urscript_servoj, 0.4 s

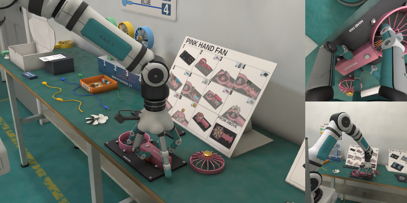R joints 30 26 101 0 52 -34, 524 -272 22, 0 0 -100, 100 6 0, 34, tips 0 -26 131, 90 -29 145, 11 22 131, -11 22 131, -98 -32 141. Torso joints 521. Base. Camera 63 -948 545, 51 76 -40, 83 -56 0
servoj([0.5312, 0.4583, 1.7643, -0.0016, 0.9125, -0.5883])
rq_move(200)
set_thumb([0.000, -0.026, 0.131])
set_index([0.090, -0.029, 0.145])
set_middle([0.011, 0.022, 0.131])
set_ring([-0.011, 0.022, 0.131])
set_little([-0.098, -0.032, 0.141])
set_torso([0.521])
set_base([0.000, 0.000, 0.0000])

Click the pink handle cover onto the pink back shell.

servoj([0.5304, 0.4536, 1.7669, -0.0021, 0.9165, -0.5882])
rq_move(204)
set_thumb([0.000, -0.026, 0.130])
set_index([0.090, -0.030, 0.145])
set_little([-0.099, -0.032, 0.141])
set_base([0.000, 0.000, 0.0001])
